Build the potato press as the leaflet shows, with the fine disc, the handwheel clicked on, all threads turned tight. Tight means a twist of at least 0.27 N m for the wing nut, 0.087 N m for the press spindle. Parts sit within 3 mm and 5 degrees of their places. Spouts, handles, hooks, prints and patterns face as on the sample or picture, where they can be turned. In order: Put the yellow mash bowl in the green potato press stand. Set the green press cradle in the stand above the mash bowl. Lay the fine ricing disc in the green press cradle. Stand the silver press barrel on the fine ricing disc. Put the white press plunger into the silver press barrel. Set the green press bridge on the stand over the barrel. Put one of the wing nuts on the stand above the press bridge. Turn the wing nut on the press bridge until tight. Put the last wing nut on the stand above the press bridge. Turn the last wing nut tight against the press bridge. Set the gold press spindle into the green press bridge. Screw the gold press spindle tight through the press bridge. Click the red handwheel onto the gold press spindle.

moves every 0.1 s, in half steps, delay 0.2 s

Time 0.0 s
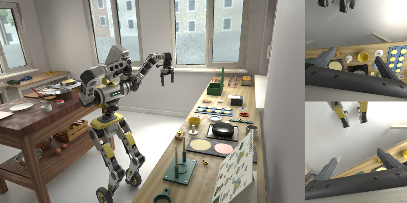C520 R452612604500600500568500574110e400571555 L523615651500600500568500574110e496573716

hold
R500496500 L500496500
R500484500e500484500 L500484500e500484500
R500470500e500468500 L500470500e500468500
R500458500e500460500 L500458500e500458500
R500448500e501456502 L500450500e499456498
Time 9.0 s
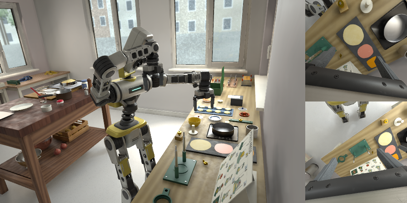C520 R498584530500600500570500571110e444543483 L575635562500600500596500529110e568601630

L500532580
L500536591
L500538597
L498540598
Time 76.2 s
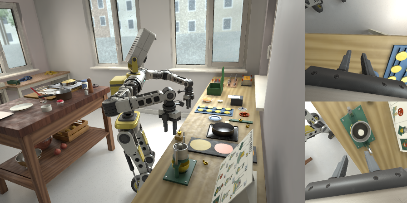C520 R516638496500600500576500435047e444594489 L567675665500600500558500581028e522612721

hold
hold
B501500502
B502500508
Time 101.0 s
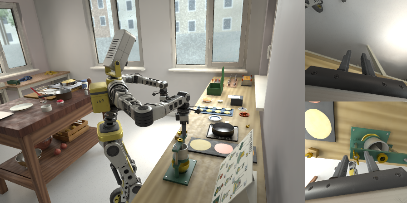C520 R536652517500600500493500400044e484598467 L515675666500600500526500596028e453612703

hold
hold
R479494517500490500500
R462488535500480500500
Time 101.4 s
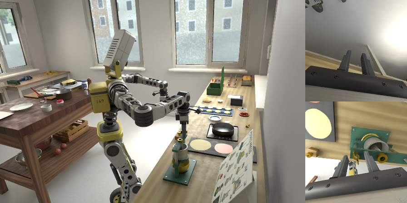C520 R536652517500600500494500400044e484598467 L515675666500600500526500596028e453612703

R468490539500476500500
R487498538501476502500
R510502535501474502500e533500519
R529500529500474500500
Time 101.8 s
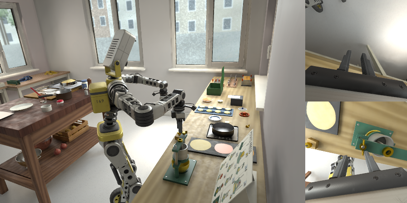C520 R531650523501600500508500400045e485598467 L515675666500600500526500596028e453612703

R539500512500476500500
R541500494502476499500
R527500476502474499500
R509500464500474500500
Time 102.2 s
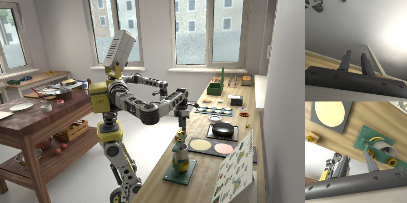C520 R537650528500600500526500404044e491599471 L515675666500600500526500596028e453612703

R488500460499476498500
R469502461499476498500
R455502473500476500500
R448502482496478501500
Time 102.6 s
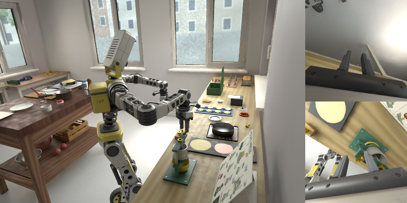C520 R537650521500600501545501411043e488598469 L515675666500600500526500596028e453612703

R458500508498476501500
R476500527498476501500
R495502536501476502500
R513500538501476502500
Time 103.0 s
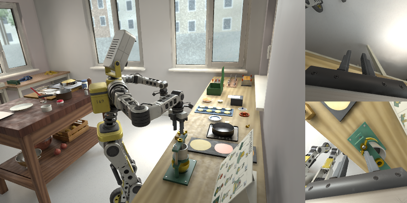C520 R528650520501600500560500420045e481597465 L515675666500600500526500596028e453612703

R528500527501474502500
R538500515502474499500
R533500491502476499500
R523500471500476500500
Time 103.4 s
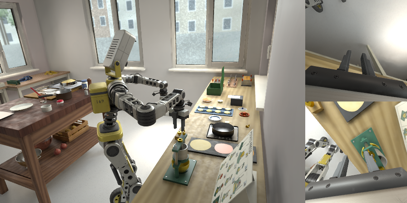C520 R533650526499600500576501435044e489599469 L515675666500600500526500596028e453612703

R508500456499476498500
R489502451499476498500
R471500456500476500500
R461500466500476500500
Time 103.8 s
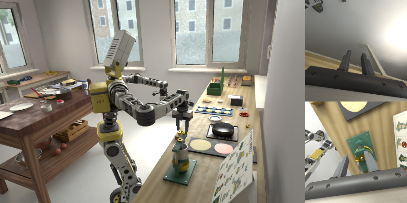C520 R535650520500600500586501449044e487599468 L515675666500600500526500596028e453612703

R459500490498476501500
R467502513498476501500
R480502532501476502500
R497500540501476502500
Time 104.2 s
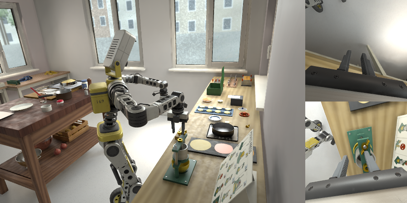C520 R527650515500600500594500465045e478597463 L515675666500600500526500596028e453612703

R516500539500476500500
R529500529500476500500
R534500504500476500500
R533500480502474499500
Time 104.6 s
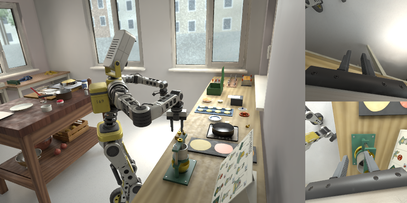C520 R528651523500600500599500483044e482598465 L515675666500600500526500596028e453612703

R526500462502474499500
R514500449499476498500
R498500447499478498500
R480502456500478500500
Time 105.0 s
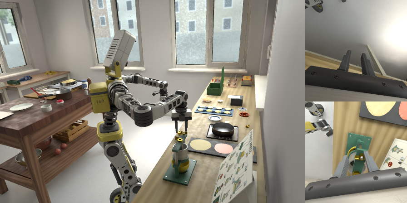C520 R533651518499600501600501503044e484598466 L515675666500600500526500596028e453612703

R468502479498476501500
R463500500498476501500
R467500520498476501500
R477500535500476500500
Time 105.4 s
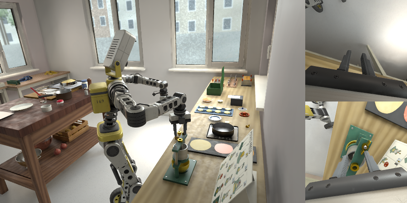C520 R529651511500600500598500521045e476597463 L515675666500600500526500596028e453612703

R496502543501474502500
R515500537501474502500
R533500517500476500500
R540500497502476499500
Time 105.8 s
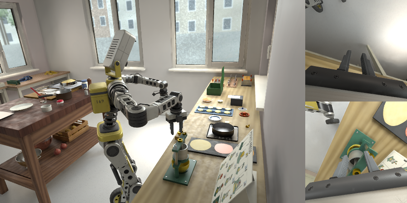C520 R526651518500600500592501539044e478597463 L515675666500600500526500596028e453612703

R540500477502476499500
R535500464500478500500
R524500469499486498500
hold
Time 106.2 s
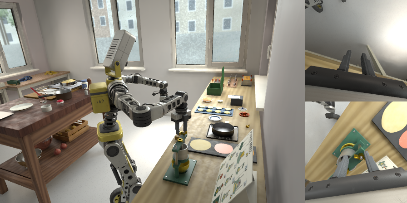C520 R534651516499600500583501556044e483598466 L515675666500600500526500596028e453612703

hold
hold
R502508516500516500500
R503516529500532500500e521500509
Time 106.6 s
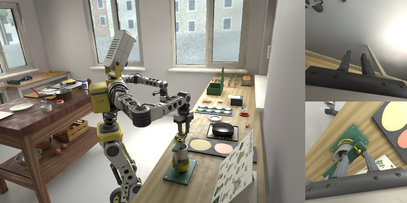C520 R536651513500600500581500559044e482598465 L515675666500600500526500596028e453612703

R503514523500534500500
R501506508500530500500
R500504500500518500500
R499502498500506500500
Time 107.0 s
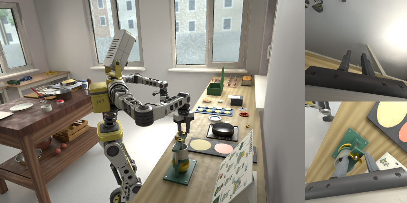C520 R536653517500600500591500541044e485598467 L515675666500600500526500596028e453612703

hold
R500500500500500500460
R500500500500500500460
R500500500500500500476
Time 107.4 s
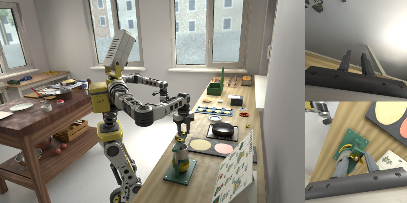C520 R536654517500600500593500536039e485598467 L515675666500600500526500596028e453612703

hold
R500500500500506500500
R500500500500538500500
R500500500500572500500
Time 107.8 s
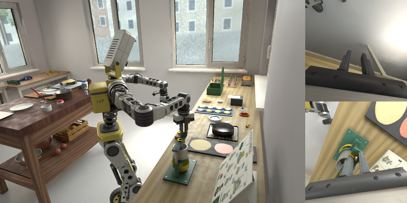C520 R536654517500600500594500535016e485598467 L515675666500600500526500596028e453612703

R500500500500586500500
R500500500500588500500
R500500500500588500500
R500500500500586500500
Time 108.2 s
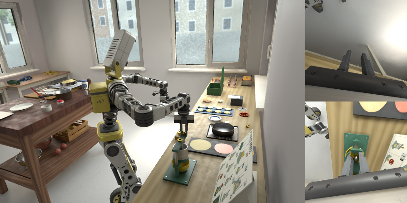C520 R536654517500600500599500483016e485599467 L515675666500600500526500596028e453612703

R500500500500570500500
R500500500500556500500
R500500500498550501500
R500500500498548501500
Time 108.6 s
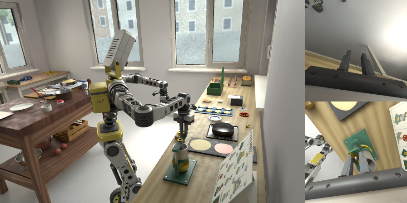C520 R536654517500600500574500433016e485599467 L515675666500600500526500596028e453612703

R500500500500532500500
R500500500500516500500
hold
hold
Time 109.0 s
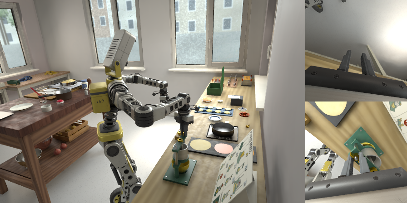C520 R536654517500600500557500418017e485599467 L515675666500600500526500596028e453612703

R500500500500506500515
hold
R500500500500506500500
hold
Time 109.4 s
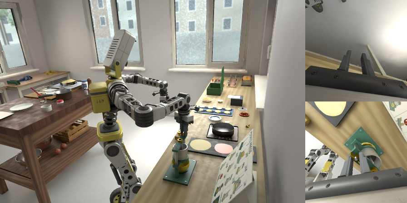C520 R536654517500600500556500417031e485599467 L515675666500600500526500596028e453612703

hold
hold
R500486500
R500470500
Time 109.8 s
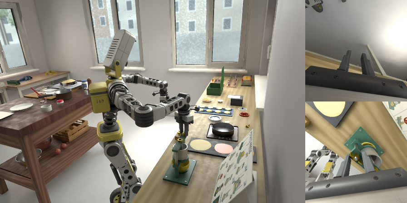C520 R536654517500600500554500416032e485599467 L515675666500600500526500596028e453612703

R497448499
R497430497500496500500
R496424491500486500500
R493426483500478500500
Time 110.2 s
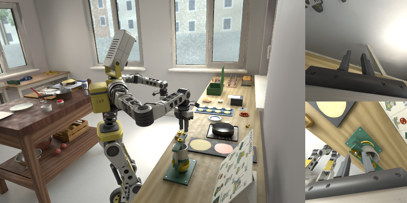C520 R536645517500600500554500416032e485598467 L515675666500600500526500596028e453612703

R491442478500474500500
R489460478500474500500
R493474481500478500500
R495482487500484500500
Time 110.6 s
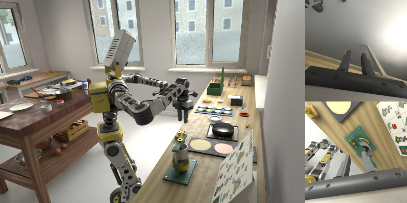C520 R534631513500600500568500426032e484596466 L515675666500600500526500596028e453612703

R497490493500492500500
hold
R500500500
hold
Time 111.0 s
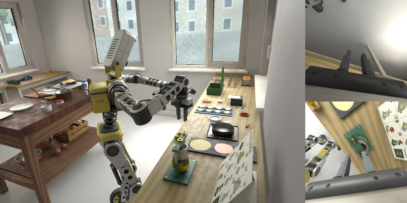C520 R533627511500600500575500433032e482595465 L515675666500600500526500596028e453612703

B501500501
B505500506
B513500514
B522500525
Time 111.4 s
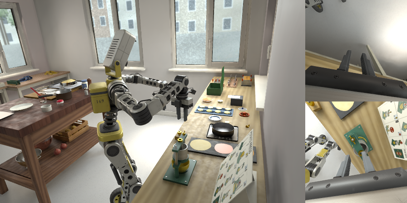C520 R534627511500600500575500433032e482595465 L515675666500600500526500597028e453612703

R503502503 B530501536
L501502502 B538502545
R501500504 L499502503 B546502553
B552503560
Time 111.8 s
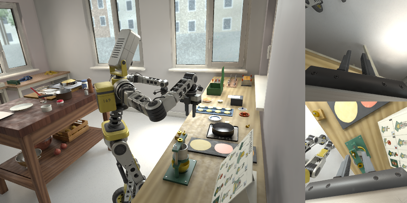C520 R550627525500600500580500440032e499595473 L517675677500600500518500598028e453612708

L501502502 B557504567
R501500502498498501500 B561504572
B564504575
R501500502500500500500 L500500500 B565505577
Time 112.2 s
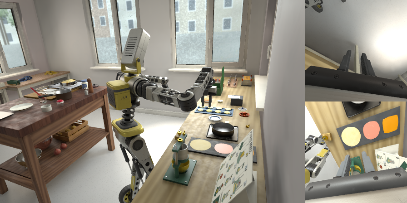C520 R581627559500600500590500457032e539595497 L519675703500600500498500600028e450612719

B566505578
B565505577
B563504575
B560504571
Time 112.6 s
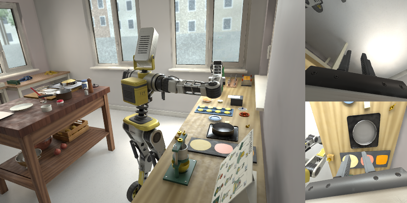C520 R609627609500600500598500480032e583595539 L514675734500600500474500597028e443612733

B556504566
B551503560
B545502552
B538501544
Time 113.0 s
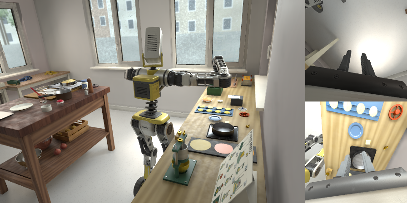C520 R623628659500600500600500502032e613595585 L504675760500600500454500589028e434612745

B529501535
R499498496 L502500499 B521501525
B512500514
R500500496
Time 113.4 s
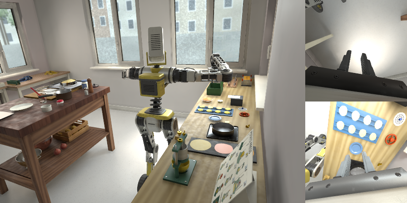C520 R626628689500600500599500514032e627595618 L495675775500600500443500582028e428612751

L501498497
hold
hold
R501500502
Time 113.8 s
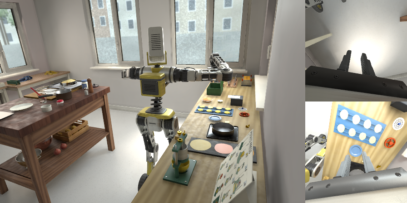C520 R626627692500600500599500516032e629595624 L495675776500600500442500582028e427612752

hold
hold
hold
R513514480500490500500
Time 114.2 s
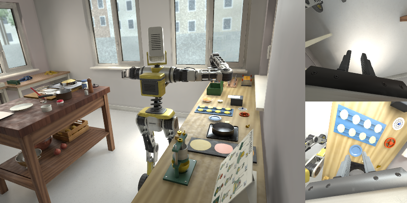C520 R626627692500600500599500516032e629595624 L495675776500600500442500582028e427612752

R528528458500478500500
R537536442500470500500
R543542435500466500500
R546544432500464500500
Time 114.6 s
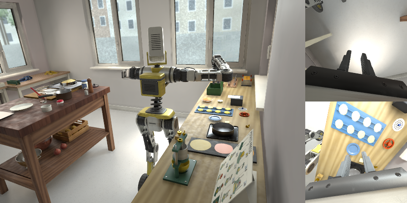C520 R631631686500600500596500527032e628595618 L495675776500600500442500582028e427612752

R545546430500462500500
R545546430500462500500
R546544432500462500500
R546544432500462500500
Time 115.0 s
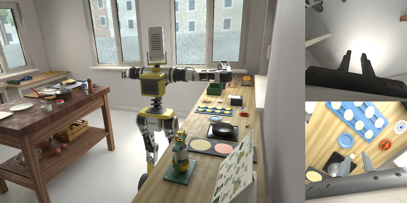C520 R640642671500600500585500552032e621592603 L495675776500600500442500582028e427612752

R548544431500464500500e477496469
R548546431500464500500e477500470
R546546432500462500500
R545548430499462498500
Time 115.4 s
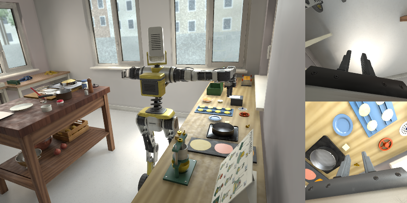C520 R651652655500600500568500574032e615590594 L495675776500600500442500582028e427612752

R545550430499462498500
R546552432500462500500
R546556432500462500500
R544562433500462500500
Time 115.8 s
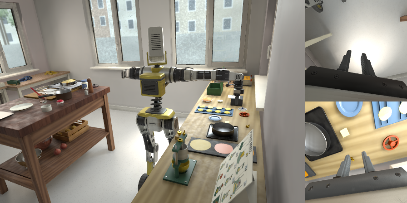C520 R661663640500600500544500590032e612589591 L495675776500600500442500582028e427612752

R545566434499464498500
R541574440499466498500e518524519
R535578447500470500500
R525572466500480500500
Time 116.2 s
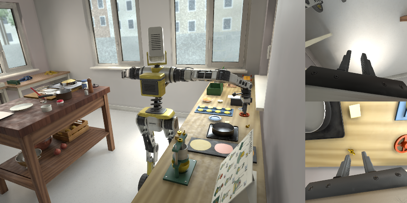C520 R671677625500600500518500598032e614590593 L495675776500600500442500582028e427612752

R512560482499490498500
R504540494
R501522497
R500510500
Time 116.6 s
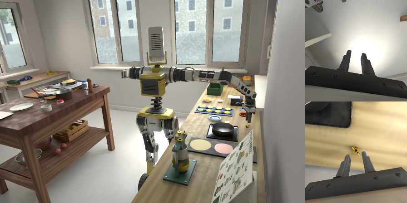C520 R675692618500600500505500600032e619595599 L495675776500600500442500582028e427612752

hold
hold
hold
hold
